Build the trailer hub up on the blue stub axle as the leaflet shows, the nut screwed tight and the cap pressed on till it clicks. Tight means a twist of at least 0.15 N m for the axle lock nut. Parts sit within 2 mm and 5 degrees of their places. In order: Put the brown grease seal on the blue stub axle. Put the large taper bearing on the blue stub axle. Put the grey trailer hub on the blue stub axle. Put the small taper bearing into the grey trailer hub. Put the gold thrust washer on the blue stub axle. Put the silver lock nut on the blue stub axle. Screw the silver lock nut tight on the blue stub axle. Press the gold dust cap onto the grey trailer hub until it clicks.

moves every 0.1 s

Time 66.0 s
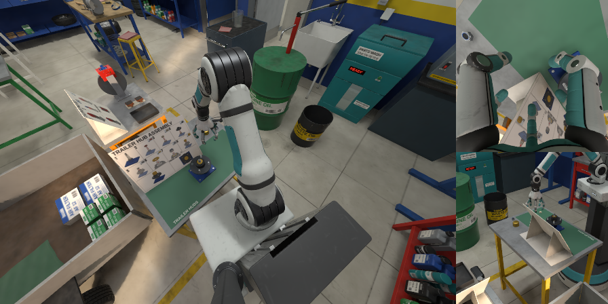C557 R469683402500600499429500429099t500437647i552483647m532544647r467545647l447483647e500549334

R511513546t500509500i489504500m493490500r507491500l511504500
R512514545t500509500i489504500m493490500r507491500l511504500
R511515545501501500500t500509500i488504500m493490500r507490500l511504500
R511517544t500510500i488504500m493490500r507490500l512504500
R511518543t500511500i488504500m493490500r507490500l512504500
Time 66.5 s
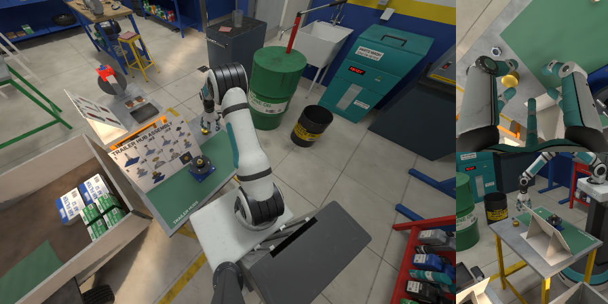C557 R474692426500600499429500430067t500451647i536488647m522530647r477531647l463488647e501564349

R510520543t500511500i489504500m494491500r507490500l512504500
R510522542501501501500t500511500i494502500m497495500r504495500l506502500
R509525540t500511500i495502500m498497500r504495500l505501500
R509526535501501500500t500511500
R507526528t500502500i496501499m497497499r503496499l504501499
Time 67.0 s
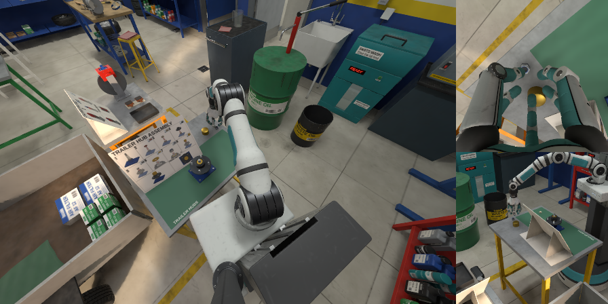C557 R478704446500600499428499431044t500467647i527491647m517523647r483523647l472491647e503588362

R505523518t500504498i492502497m495493497r505493497l509503497
R502518509t500503500i500500499m499500500r500500499l501500500
R501511503501501500500t500503499i499500499m499499499r501499499l501501499
R500506500t500504499i497501498m498497498r502497498l504501498
R500502500t500501501i502499501m502502501r499502501l497499501
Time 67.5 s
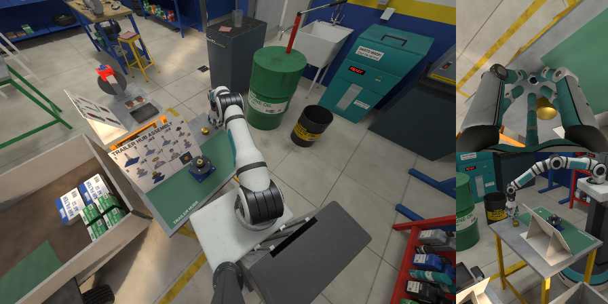C557 R480713451500600500427500431035t500471646i523492645m514519645r486520645l477493645e503599365

Rt500501500i500500501m501500500r500501500l499500500
Rt500503499i497501499m498498499r502498499l503501499
Rt500501500i503499501m502502501r498502501l498499501
Rt500500501i503499501m502503501l497499501
hold
hold
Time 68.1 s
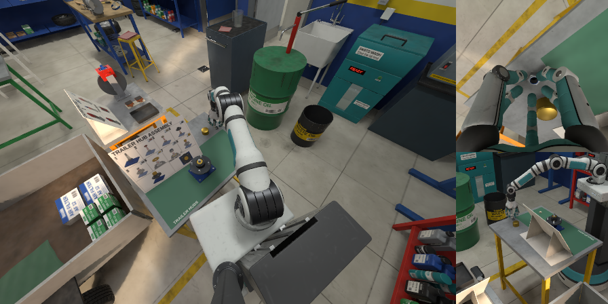C557 R480713451500600500427500431037t500473647i525492646m516521646r484521646l475492646e503599365

hold
hold
R500499498
hold
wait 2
R500503497
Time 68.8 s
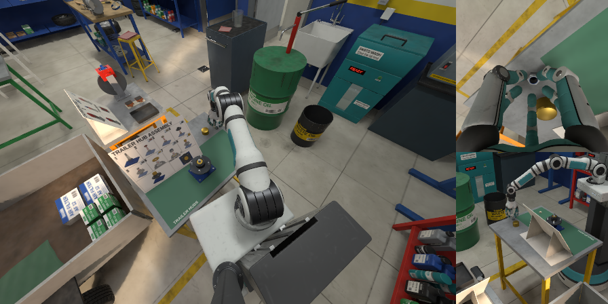C557 R479713451500600500427500431038t500473647i526492647m516522646r484522647l474491647e503599365

R499508495
R499512495
R500512498
R501510499
R501506500
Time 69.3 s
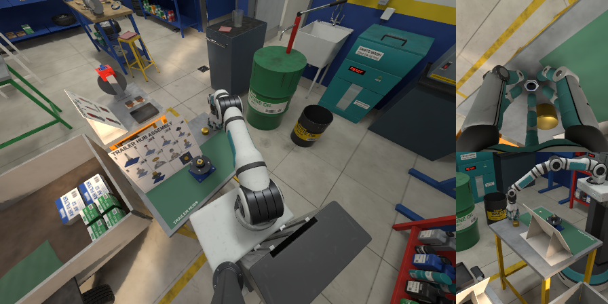C557 R479719450500600500427500431038t500473647i526492647m516522646r484522647l474491647e502602366

R501503499
hold
hold
Rt500502500i498501500m499499500r501499500l501501500
Rt500506500i495502500m497496500r503496500l505502500
Rt500509500i492503500m495494500r505493500l508503500
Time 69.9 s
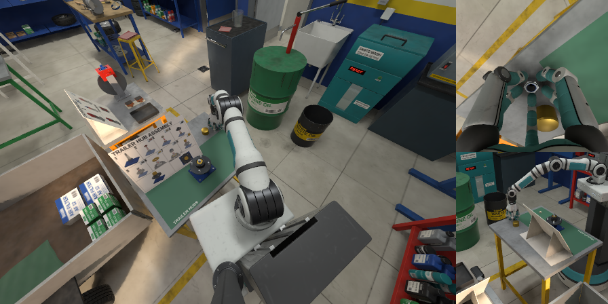C557 R479720450500600500427500431033t500476647i523493647m515520646r485520647l476492647e502603366

Rt500508500i490503500m494492500r507491500l510503500
Ri495502500m497496500r503496500l505501500
Rm497496500r501499500l505502500
Rt500505497i493502496m496495496r504494496l506502496
Rt500510494i486504492m492489492r509488492l513504492
Rt500514492i481506488m489485488r512484488l518506488
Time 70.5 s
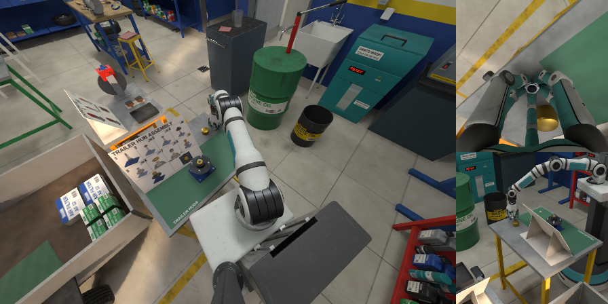C557 R479720450500600500427500431021t500482646i518494647m511516646r489515647l483494646e502603366

Rm490485490l517505490
Rt500510494i485505491m492488492r510487491l513504492
Rt500508496i488504493m494490494r508490494l510504494
hold
Ri487504493
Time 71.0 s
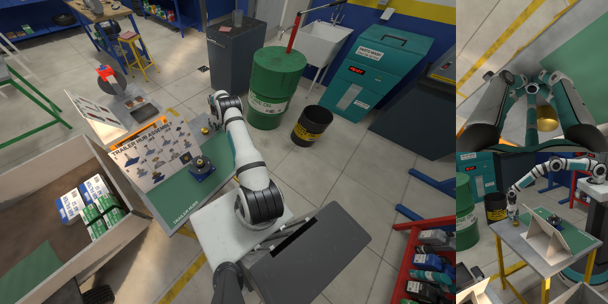C557 R479720450500600500427500431021t500482646i518494646m511516646r489515646l483494646e502603366

R500497499
R500494499500499500500
R500488498500496500500
R500483496500492500500
R498477487500491500500
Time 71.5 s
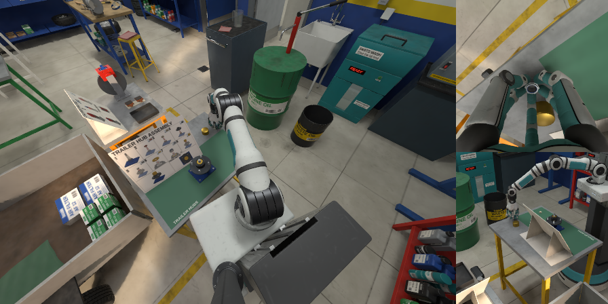C557 R479716449500600500431500427021t500482646i518494646m511516646r489515646l483494646e502599365

R496474476500491500500
R493471464500490500500t500509496i486505493m494489494r509489493l511504494
R491471457500490500500i487505493m495489494r509490493
R490472452499491500500t500509495i486505492
R490474451499491500500t500511495i484506491m493487493r510488492l513505493
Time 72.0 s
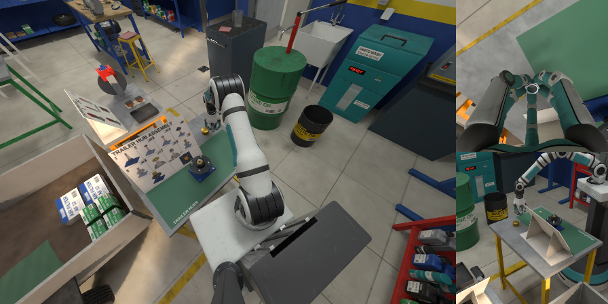C557 R475702431500600501445500416021t500482646i518494647m511515646r489515646l483495646e501574356

R490476451499490500500t500512493i482506489m492486491r511486490l515505491
R490477450499490500500m491485490
R490478449499491500500t500512493
R490479449500491500500i482507489
R489480449500490500500
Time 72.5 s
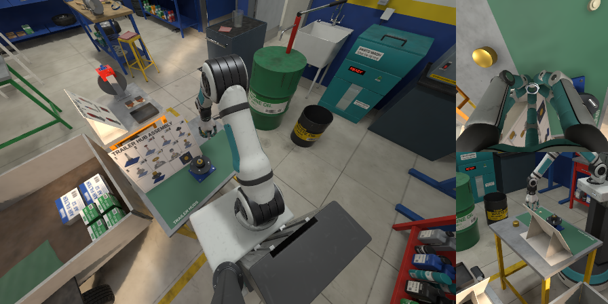C557 R470691407500600501459500409020t500483646i518494646m511515646r489515646l483495646e499554339

R489481449499490500500
R490483448499491500500
R490484448499491500500
R490486448499491500500
R490488450499490500500
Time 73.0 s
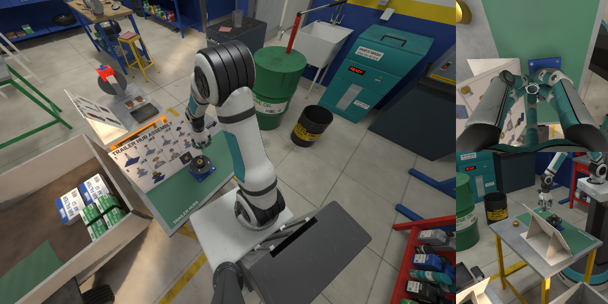C557 R463681377500600501477501403020t500483646i518494646m511516646r489515646l483495646e500541321

R491494455499490500500
R493499462499491500500
R496505475499491500500
R498507487499491501500
R500507495499494501500
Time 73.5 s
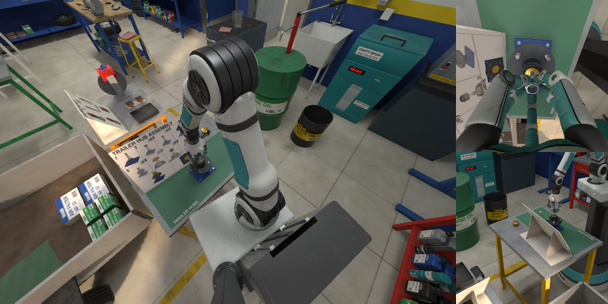C557 R460682361500600500495500400020t500483646i518494646m511516646r489515646l483495646e499538314

R501504499
hold
hold
hold
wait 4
R502500500
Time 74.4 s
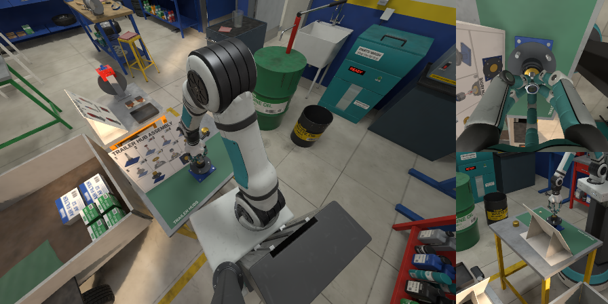C557 R459683360500600500496500400020t500483646i518494646m511516646r489515646l483495646e499538314

Ri481507488m492484490r512486490l514504492
R502499500
hold
hold
R502501501
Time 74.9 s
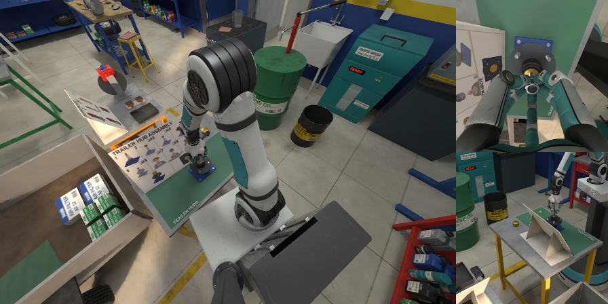C557 R460683360500600500496500400020t500483646i518494646m511515646r489515646l483495646e499538314

R502503501
R502506501
R502509500501501500500
R501510500
R501508499500501500500
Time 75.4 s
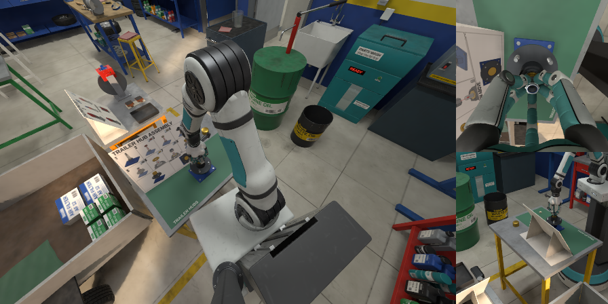C557 R460688361500600500496500400020t500483646i518494646m511515646r490515646l483495646e497540317

R502507500
R502505500500501500500
hold
hold
hold
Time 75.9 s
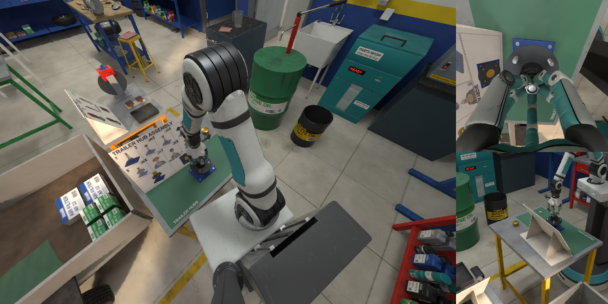C557 R460690361500600500494500400020t500483646i517494646m511515646r489515646l483495646e496541318

R502500500500522500500t501513493i480508487m491483489r512484488l515504492
R502500500500543500500i479509486m490482488r513483487l516505491
R502499499500552500500
R502500499500553501500
R502500499500554501500
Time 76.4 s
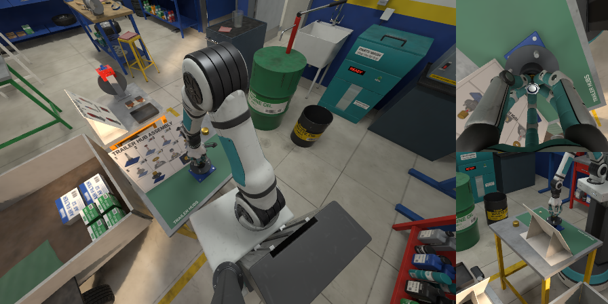C557 R460690361500600500432500426020t500483646i517495646m511515646r490515646l483495646e496541318

R502499499500553500500
R502500499500552500500
R502500499500553500500
R502499499500553500500
R501500500499553500500
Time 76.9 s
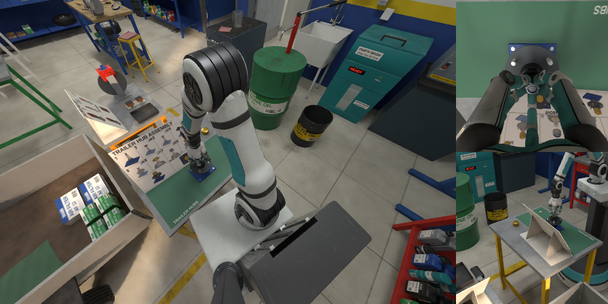C557 R460690360500600500403500524020t500483646i517495646m511515646r490515646l483495646e496541318

R501500500500553501500
R501499500500553501500
R501499500500552500500
R501500500500552500500
R501500500500552500500t501514492r512483488l516504491
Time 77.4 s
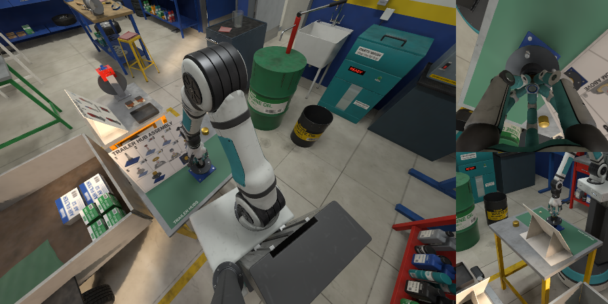C557 R460690360500600500455500589020t500483646i518494646m511515646r490515646l484495646e495541318

R501499500500553501500
R501499500500553500500
R502500501500553500500
R502500501500552500500
R502499500500552500500
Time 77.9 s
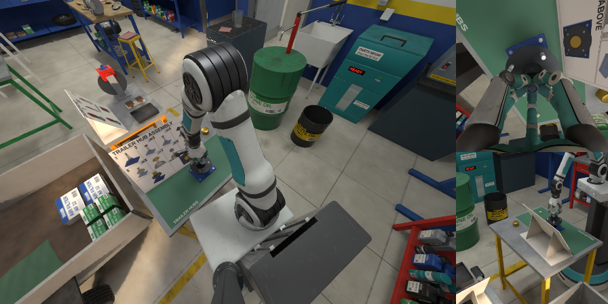C557 R460690361500600500548500588020t500483646i518494646m511515646r490514646l484495646e495541319

R502499500500553500500
R502500500500553500500
R502500500500553500500
R502499500500553500500
R502500500500552500500t501512493i481508488m491485490r511486490l513504493
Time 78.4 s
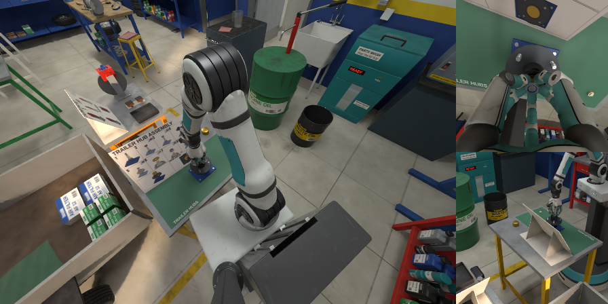C557 R460690361500600500600500500020t500483646i518494646m511515646r489514646l483495646e495541318

R503500500500552500500t500505498i492503496m496493497r505494497l506502498
R503500500500552500500t500499500i500500501m501500500r501500500l500499500
R502500500500537500500i501500500r500501500
R502500500500516500500t500500499m501501499r500501499l500500499
R502499500500502500500t500500499i501500499r499501499l500500499
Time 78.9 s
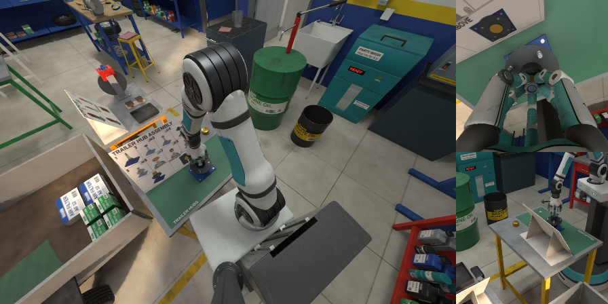C557 R460690361500600500582501442024t500480647i519493647m512516646r489516646l481494646e495541318

R502497499500496500500t500499499i502500499m501502500r499501499l499499499
R502496499500481500500t500495500i506499500m503505501r496504500l495498500
R502497499500462500500t500494500i505499500l494498500
R501498500500451500500
R501499500500447500500t500498500l498499500
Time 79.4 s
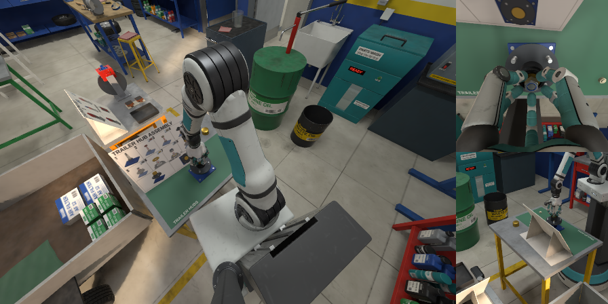C557 R460689361500600500600500495035t500474646i524493646m515521646r485520646l475492646e496541318

R501499500500447500500
R501499500500447500500
R501499500500447500500r500501500
R501500500500447500500
R501500500500447501500
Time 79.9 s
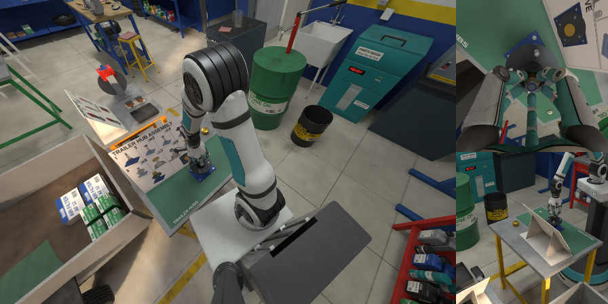C557 R460689361500600500560500580036t500474646i525492646m515521646r485521646l475491646e496541318

R501499499500447501500
R502499499500448500500
R502499500501447500500
R501499500500447500500
R501499500500447500500
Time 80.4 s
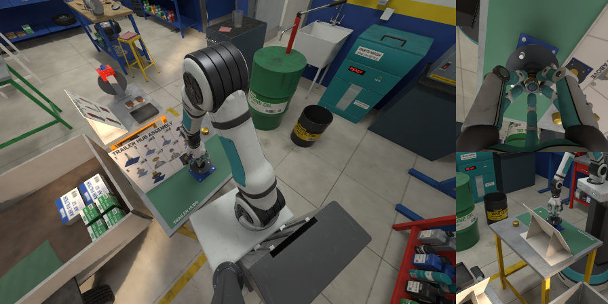C557 R460689361500600500467500595036t500474646i525492646m515521646r485521646l475491646e496541318

R501499500500447500500
R502499500500447500500
R501499499500448500500
R501499499500448500500
R501499500500447500500
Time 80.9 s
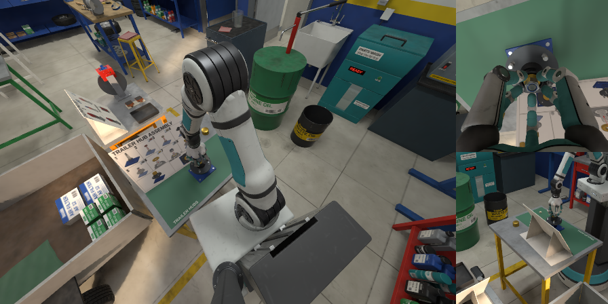C557 R460689360500600500404500527036t500474646i525492646m515521646r485521646l475491646e496541318

R501499500500447501500
R502500500500447501500
R502500500501447500500
R501499500501447500500
R501499499500447500500
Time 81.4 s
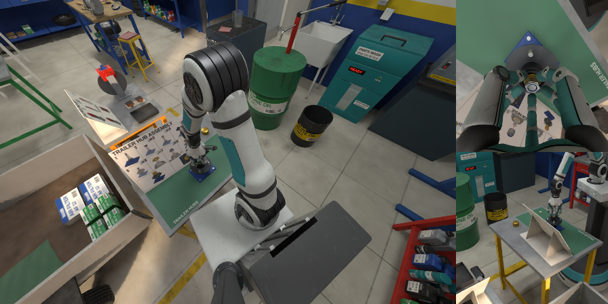C557 R460689361500600500424500435036t500474646i525492646m515521646r485521646l475491646e496541318

R501499499500447500500
R502499500500447500500
R502499500500447500500
R501499500501447500500t500503500i497500500m498498500r501498500l502501500
R501499499501447501500t500506500i494501500m496495500r503496500l505502500
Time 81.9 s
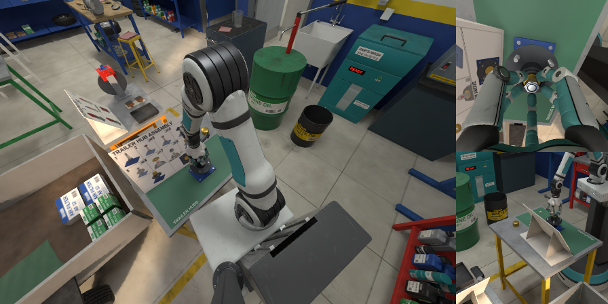C557 R460689361500600500511500401034t500475646i524492646m515520646r485520646l476492646e496541318

R501499499500456501500t500509500i491503500m494492500r505493500l508503500
R502499500500476500500t500504500i499501500m498498500r502497500l503501500
R502499500500492500500t500505498i492503497m495494497r505494497l507503497
Rt500509495i486504492m491488492r509488492l514505492
Rt500514492i480506488m488483488r513483488l520507488
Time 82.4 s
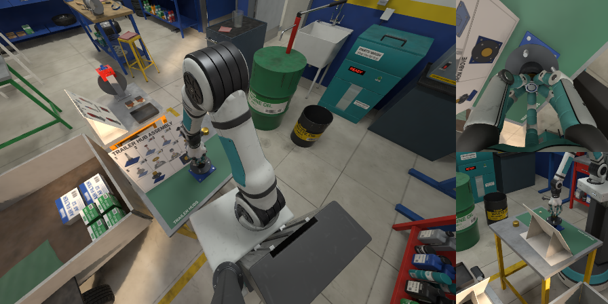C557 R460689360500600500542500409021t500482646i516495645m510514646r488516646l482494646e496541318

R501499500500509500500t500509495i488504493m492489493r509489493l513505493
R501499500500528500500t500508496i489504494m493490493
R501499500500545500500
R501499500500552500500m491490493r508488493
R501499500500554500500t500510494i486505491m490488491r509486490l515505491
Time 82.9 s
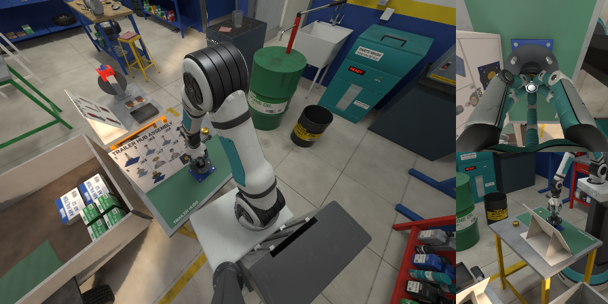C557 R460689361500600500487500401021t500482645i516494645m511514646r489516646l482494645e496541318

R502499500500554500500t500511494i484506490m488487490r511484489l517505490
R502499500500553500500t500512493i483506489m488486489l518505489
R501499500500553500500
R502499500500554500500m488486489
R502498500500554500500
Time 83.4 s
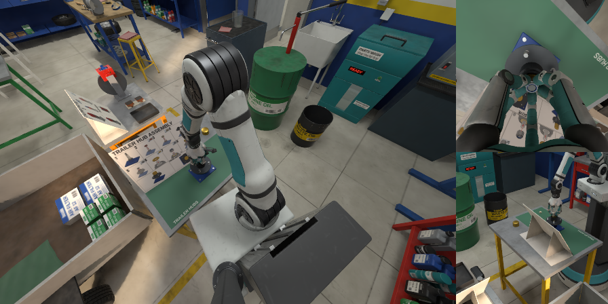C557 R460689360500600500406500465020t500483645i516495645m511514645r489516646l483494645e496541318

R502498500500553501500
R502499500500553501500
R502498500500553500500
R502498500499553500500
R502499500499554500500
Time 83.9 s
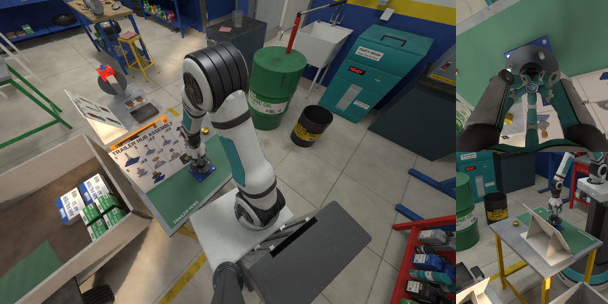C557 R460689360500600500418500558020t500483645i516495645m511514645r489516646l483494645e496541318

R502499500500554500500t500511494i483507490m487487490r511483489
R502498500500553500500
R502498500500553500500
R502499500500554500500
R502499500500553500500
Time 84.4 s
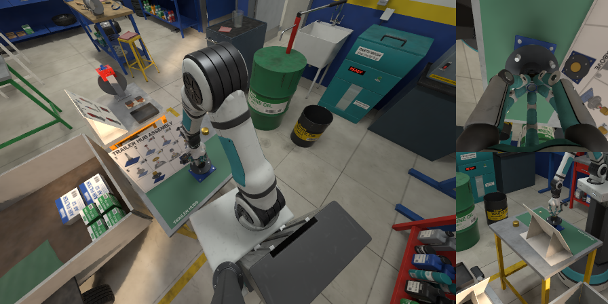C557 R460689361500600500503500600020t500483645i516495645m511514646r489515646l483494645e496541318

R502499500500553500500
R502499500500554500500i483507489l517507490
R502499500500554501500
R502499500500553501500
R502499499499553500500
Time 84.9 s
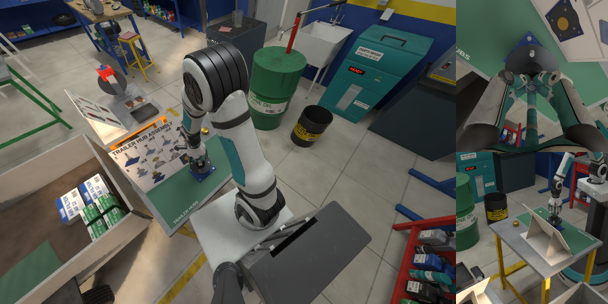C557 R460690361500600500585500553020t500483645i516495645m511514646r488515646l483494645e496541318

R502499499499553500500
R502499499500553500500
R502499499500553500500t500509495i487505492m490491492r509487491l513505492
R502499499500554500500t500503499i495502498m496497498r503496498l505502498
R502499500500551500500t500499500i501500500m500501500r500501500l499500500
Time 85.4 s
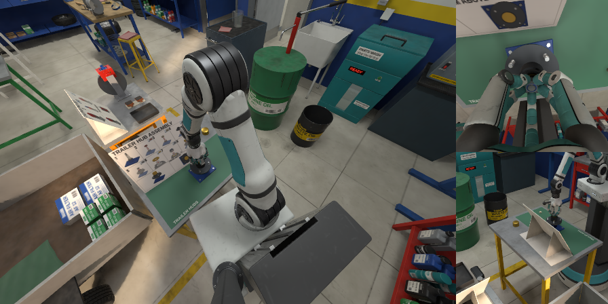C557 R460690360500600500595500469021t500482645i516494645m511514646r488515646l482494645e496541318

R502499500500534500500
Rm500501500r499500500
R501499499500500500500t500499499i501500499m500501499r499500499l500500499
R501499499500494500500t500497500i503500500m501502500r498502500l498499500
R501499500500477500500t500496500i504499500m502504500r497503500l496498500
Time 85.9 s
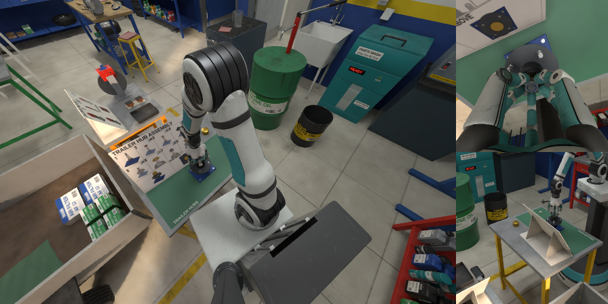C557 R460689360500600500585500448027t500479645i519494645m512517646r486518646l480493646e496541318

R501499500500459500500t500497500m502503500r498502500
R501499500500449500500t500498500i503499500m502503500r499502500l498499500
R501499499500447501500t500498501i503499501l499500501
R501499500500447501500t500498501m501502501l499500501
R502499500501448500500i502499501r500501501
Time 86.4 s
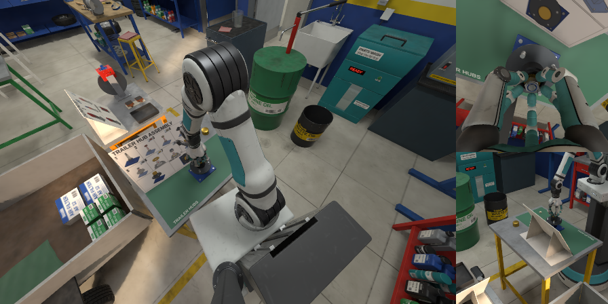C557 R460689360500600500596500528033t500475646i523492646m515520646r485520646l476492646e496541318

R502499500501447500500t500499500l499500500
R501499499500447500500
R501499500500447500500
R501499500500447500500
R502499500500447500500
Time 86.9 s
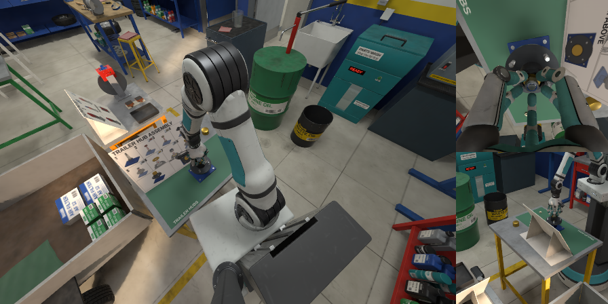C557 R460689361500600500530500595035t500474646i524492646m515521647r485521647l476492646e496541318

R501499500500447500500
R501500500500448500500
R501500499500448500500
R502499499500447500500
R502499499500447500500
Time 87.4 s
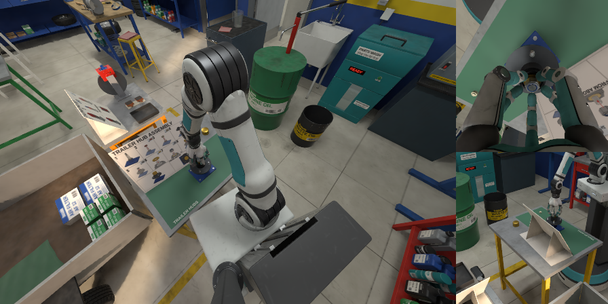C557 R460689360500600500439500579035t500474646i524492646m515521647r485521647l476492646e496541318

R501499500500447500500
R501499500500447500500
R501499500500447500500
R502499500500447500500
R501499500500447500500
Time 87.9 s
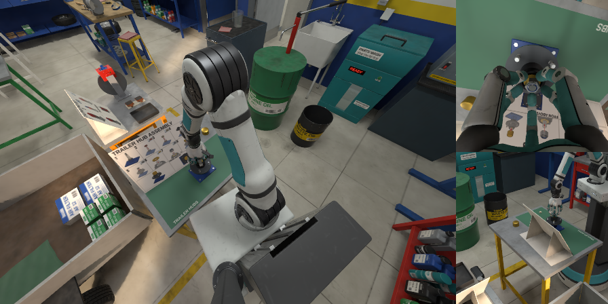C557 R460689361500600500401500484035t500474646i524492646m515521647r485521647l476492646e496541318

R501499500501447500500
R501499499501447501500
R502499499500447500500
R502499500500447500500
R501500500500447500500
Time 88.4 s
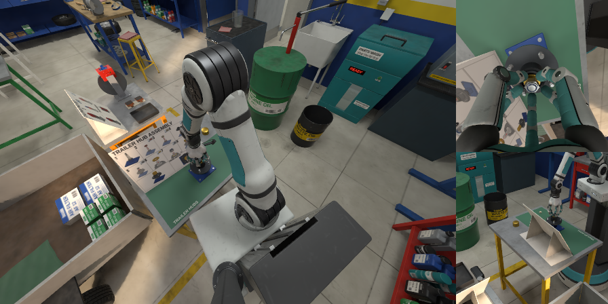C557 R460689361500600500458500409035t500474646i524492646m515521647r485521647l476492646e496541318

R501500500500448500500r501499500
R501499499500448500500t500503500i497501500m498497500r503496500l503501500
R501499499500447500500t500507500i493502500m496494500r505494500l507502500
R502499500500458501500t500510500i490503500m496494500r503495500l510503500
R502499500500479501500t500504501i495502500r504495500l505502500
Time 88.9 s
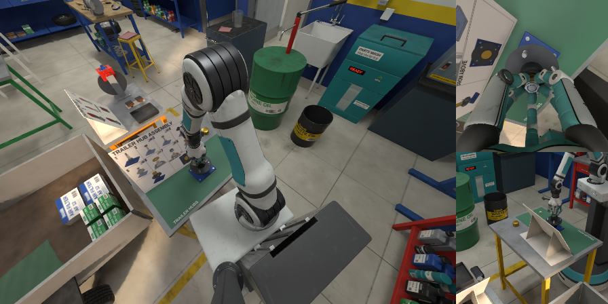C557 R460689361500600500540500408023t500481647i518494647m512516647r488516647l481494647e496541318

Rt500499500i495502500m497495500r503496500l501501500
Rt500505497i493502496m495493496r506492495l509503495
Rt500512493i485504491m491488491r510486490l517506490
R501499500500512500500r510488490l516505490
R501499500500533500500m493491493
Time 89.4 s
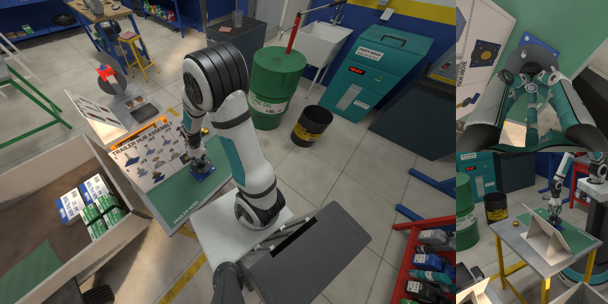C557 R460690360500600500530500404020t500481646i516494646m511513646r491515647l482496646e496541318

R501498500500548500500r508488492l515503492
R501498500500553500500m491491493r507486492l517501492
R501498500500553500500t500513493i484506489m488489491r508483489l520501489
R502498500500553500500t500515492i482507488m487487489r509481487l522501487
R502498500500554500500
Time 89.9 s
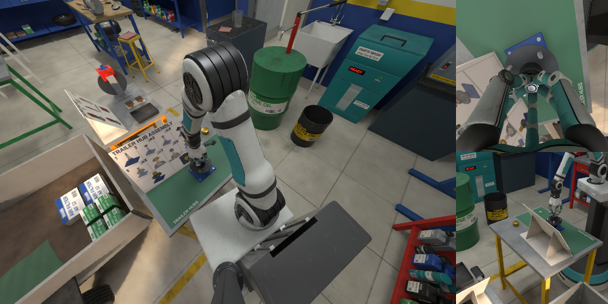C557 R460690360500600500438500421019t500482646i516494646m511513646r491515646l481496646e496541318

R501498500500554500500t500514492l522500487
R501498500500553500500l522500488
R502498500500553500500
R502498500499554500500
R502498500499554500500m487488490l522499488
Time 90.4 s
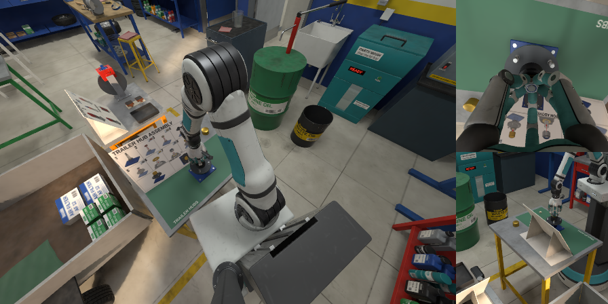C557 R460690360500600500400500508019t500482646i516494646m511513646r491515646l482496646e496541318

R502498500500553500500
R502498500500553500500r508481488l523498488
R502498500500554501500
R502498500500554501500
R503498500500553500500
